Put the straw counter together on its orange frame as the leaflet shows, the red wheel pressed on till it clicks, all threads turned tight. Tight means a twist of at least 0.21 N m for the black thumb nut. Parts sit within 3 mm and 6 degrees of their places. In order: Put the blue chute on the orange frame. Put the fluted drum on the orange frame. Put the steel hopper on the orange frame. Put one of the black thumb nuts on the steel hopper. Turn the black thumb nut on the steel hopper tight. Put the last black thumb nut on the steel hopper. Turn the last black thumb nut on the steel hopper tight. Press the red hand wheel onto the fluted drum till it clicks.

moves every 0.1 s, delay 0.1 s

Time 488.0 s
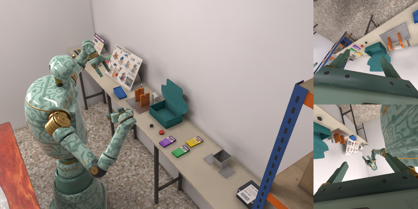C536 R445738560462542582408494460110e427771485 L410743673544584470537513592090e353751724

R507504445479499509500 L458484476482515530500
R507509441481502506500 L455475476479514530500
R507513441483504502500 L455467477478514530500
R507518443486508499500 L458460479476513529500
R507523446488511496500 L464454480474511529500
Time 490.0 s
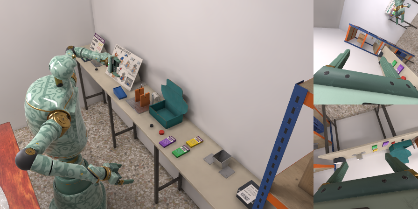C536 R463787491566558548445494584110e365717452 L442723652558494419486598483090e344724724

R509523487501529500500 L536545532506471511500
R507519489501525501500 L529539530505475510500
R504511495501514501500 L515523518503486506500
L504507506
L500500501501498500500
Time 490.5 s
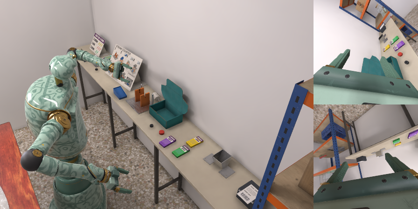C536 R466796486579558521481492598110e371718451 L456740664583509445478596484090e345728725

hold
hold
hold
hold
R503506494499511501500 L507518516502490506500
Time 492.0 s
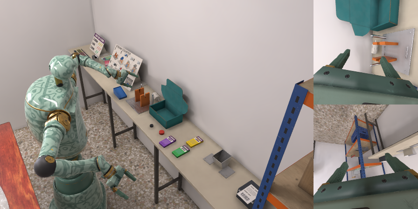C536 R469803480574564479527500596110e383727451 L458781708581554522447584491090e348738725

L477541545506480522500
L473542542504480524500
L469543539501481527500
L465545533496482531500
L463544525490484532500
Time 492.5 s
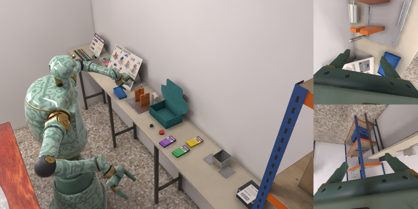C536 R469803480574564479527500596110e383727451 L444802730540578548421556474090e352751724

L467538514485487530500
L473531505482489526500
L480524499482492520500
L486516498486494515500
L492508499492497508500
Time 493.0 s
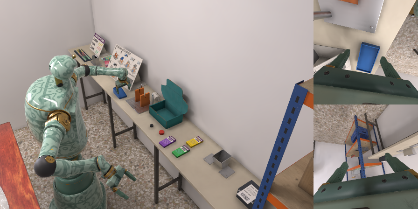C536 R469803480574564479527500596110e383727451 L430819735492596527414507449090e362761721

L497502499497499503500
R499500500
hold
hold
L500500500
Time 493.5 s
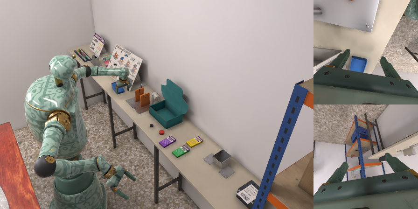C536 R469803480574564479527500596110e383727451 L429820735486597522415500447090e364762720

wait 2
L496496509500502500500
L492494520500503500500
L488495533500503500500
L485499540
L486504535
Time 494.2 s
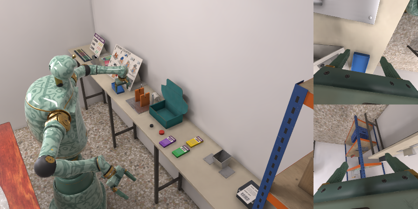C536 R469803480574564479527500596110e383727451 L426819743487597522413500450090e362760721

L490507524
L495506512501499499500
hold
hold
L500499500500500500500
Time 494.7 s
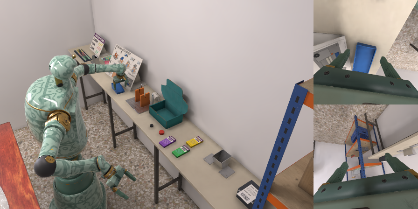C536 R469803480574564479527500596110e383727451 L422822754487597522413500450090e360759722

hold
hold
L499507502
L497514504
L496522506
L496526507
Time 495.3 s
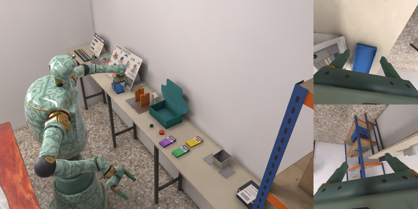C536 R469803480574564479527500596110e383727451 L421824754487597522413500450090e360760721

L496524506
L497517504
L499509502
hold
L500500500
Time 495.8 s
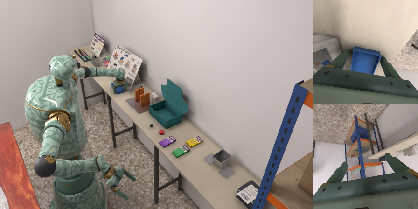C536 R469803480574564479527500596110e383727451 L420834757487597522413500450090e361764720

hold
hold
hold
L500499500500500500468
hold
hold
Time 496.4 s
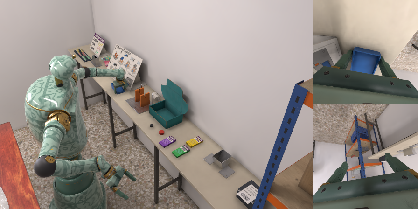C536 R469803480574564479527500596110e383727451 L420834757487597522413500450070e361765720

hold
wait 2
R501497511502497499500 L500491500
R503496523504493497500 L500482499500501500500
R507496538505489497500 L501474498501508500500
R511497548504487497500 L503471495501515500500
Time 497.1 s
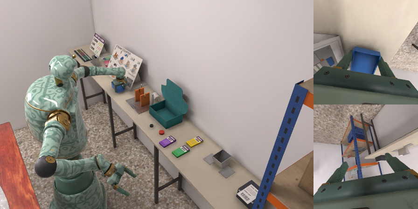C536 R470802486576563486521496598110e383728451 L420830757488597523413500452069e360763720

R514497555503487498500 L507466489502521500500
R515497558503487498500 L511463482502524499500
R514497559503486498500 L515462475501526499500
R512496559502486498500 L518463471501526500500
R510494559501485498500e527531514 L521465468501526500500
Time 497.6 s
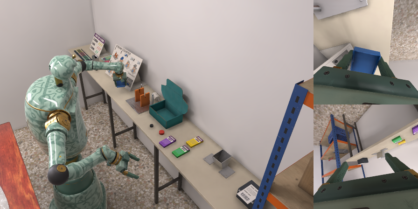C536 R476800515579560508496491600110e393743453 L425812748499596528400502490069e355752724

R509493559501485499500 L524468465500526500500
R508493559502486499500 L527472463500526500500
R507492559502486499500 L529476462500526500500
R505491559501485499500 L531482461500526500500
R503489559500485499500 L532487461500526500500
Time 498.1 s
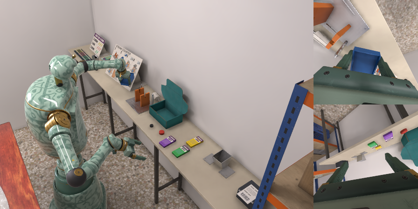C536 R481796547576558530471490595110e408759462 L439797730512596526407502537069e360753723

R502488558500486499500 L533494461500526500500
R500488558500486499500 L532501463499526501500
R499487558500486500500 L528509468499524501500
R498486558500486500500 L522514474499522501500
R497485558500486500500 L513516484499517501500
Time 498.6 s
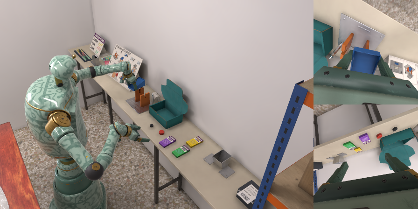C536 R481790577566558548447491584110e424767479 L455797711520596518433500574069e375763717

R496485558500487499500 L506514492499512501500
R496484557499488500500 L502508497500506500500
R495484556499488500500
R495484556499488500500
R495485555499489500500
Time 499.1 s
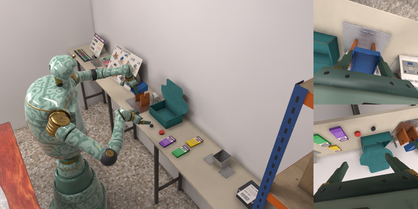C536 R479782607554559560429493570110e439766501 L458802708521597514445500583069e378767714

R495484556499489500500
R495485556498490500500
R495485555498490500500
R495486555498491501500
R496486555497492501500e501484553
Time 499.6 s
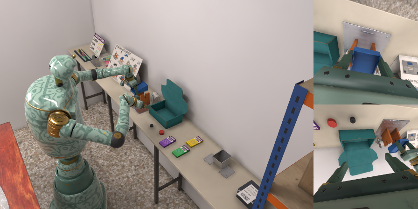C536 R476775636542561567417496556110e447759526 L458802708521597514445500583069e378767714

R497487555496492501500
R499490553496493501500
R500494549495494501500
R502498538495497501500
R502502526495499501500
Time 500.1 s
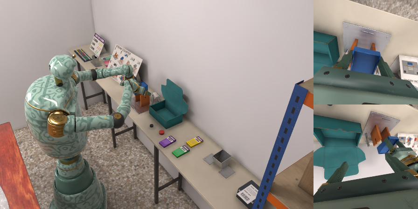C536 R475770662532567567411498545110e444749555 L458802708521597514445500583069e378767714

R502502512497500500500
R502501503
hold
hold
hold
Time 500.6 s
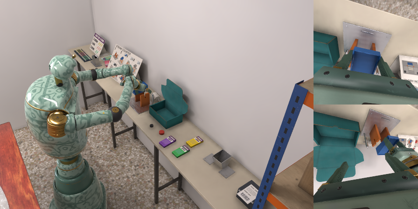C536 R476771669531571564410500544110e440745564 L458802708521597514445500583069e378767714

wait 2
R500499499
hold
R499499499 L499499499
hold
R500499499 L499499500
R500499499
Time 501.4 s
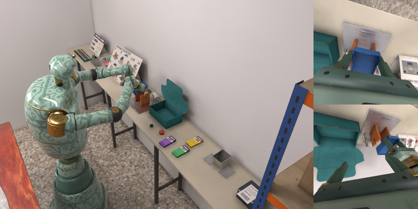C536 R476771669531570564410500544110e441746564 L458802708521597514445500583069e378767714

L499499499
L497502494499501500500e499504499
L494505491499501501500e499506498
L495508492e498505498
L497509495
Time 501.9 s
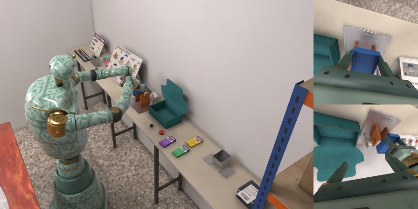C536 R476771669531570564410500544110e441746564 L456804706520597513445501584069e377768714

L498512497
L499515499
L500522500
L499530500
L499536499
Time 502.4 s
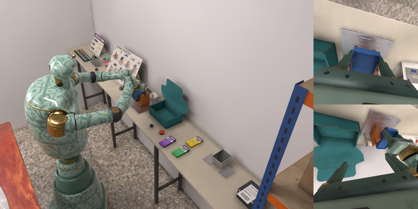C536 R476771669531571564410500544110e441745564 L456813705520597512445501584069e376771713

L499538500500499500500
L500534500
L499526500
L499514500
hold
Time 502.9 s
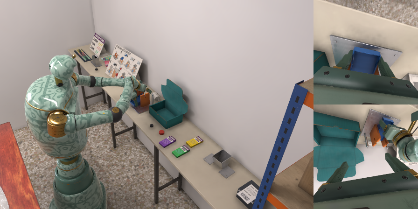C536 R476771669531571564410500544110e441745564 L456830705519597512445500584069e374778709

hold
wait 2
L502500502
L505501503501500499500
L506501504
L506501504501500499500
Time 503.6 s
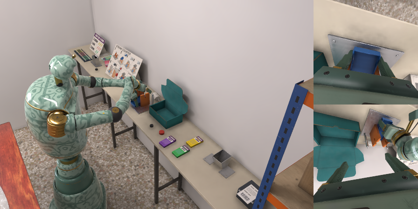C536 R476771669531570564410500544110e441745564 L457831705520597513445500584069e374779708

L505502503501500499500
L503504501
L501505500
L499504500
L499502500
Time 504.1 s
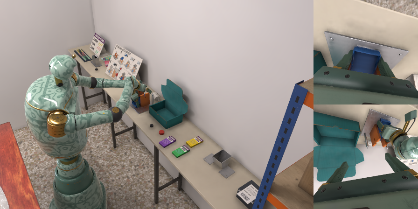C536 R476771669531570564410500544110e441745564 L459833707521597514445500584069e376780707

hold
hold
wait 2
R498499489500501501500 L500500500500500500512
R497500476501502501500
R497504462501504501500 L500499499
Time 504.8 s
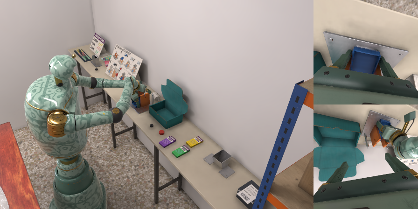C536 R475771666532571563411500545110e441746562 L459833707521597514445500584081e376780707

R497509452501505501500 L499497499
R497512445500505501500 L498493499
R497514443500506501500 L497489498
R498515443500507501500 L496482497e497497504
R499515443500507501500 L494477496
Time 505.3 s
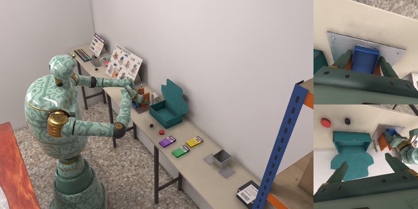C536 R474776640537570561416498554110e448752538 L458830706521597514445500584081e375779708

R500515443500507501500 L493469492496496501500
R500515442500507501500 L493463486492492502500
R500515442500508501500 L497461475488486502500
R501515442500509501500 L501463465485482503500
R502515442500510501500 L507466459485480503500
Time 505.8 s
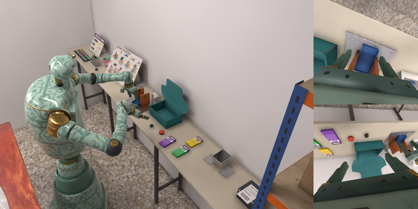C536 R475784611544569557424496564110e445758510 L456813698518598505434509574081e376774711

R502515441500510501500e476508451 L512469457485479503500
R501515441500510500500 L517472457486478502500
R501514441500511500500 L520474457486477501500
R501513441500512500500 L522475458486478500500
R500513441500513500500 L523475458487478500500e527496485
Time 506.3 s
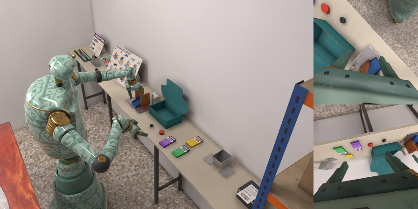C536 R476791580554569548437495577110e432761485 L464798676517598487410521539081e389768709

R499513441500513500500 L522480460488479500500
R499512441500514499500 L519486463489481500500
R499512441499515499500 L514495474491485499500
R497512441499516499500 L509503484493489499500
R497512443498517497500 L504505493
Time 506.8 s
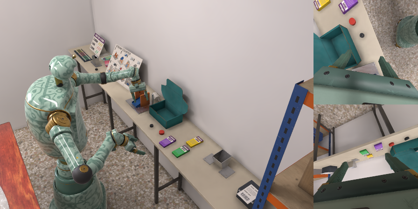C536 R476798550565569533459495591110e414757465 L474791659524594476403525503081e400766701

R498512448498517496500
R500511461497515496500
R502508476497512496500
R502504490498507497500
hold
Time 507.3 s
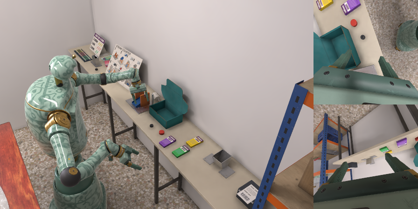C536 R476803529575565513483500599110e403752458 L475792658525593474403526500081e401768700

hold
hold
R500500500
hold
L500500501
hold
hold
L499500500
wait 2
B502500502
